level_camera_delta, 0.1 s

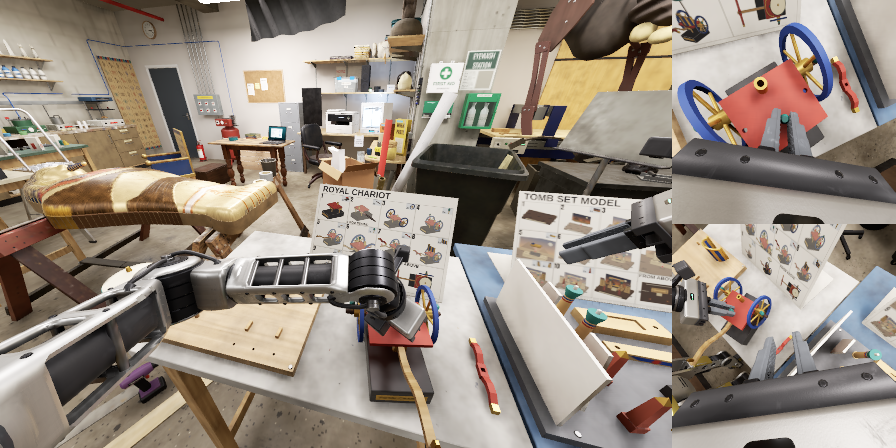R 369 205 283, -40 79 47, 76 0 66, 24. L 125 388 295, 37 87 33, 68 -1 -74, 11. Base. Camera 491, 0 49 87, 100 0 0

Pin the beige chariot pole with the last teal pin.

R495505498499504500503 L500500500500500500515 B500500500
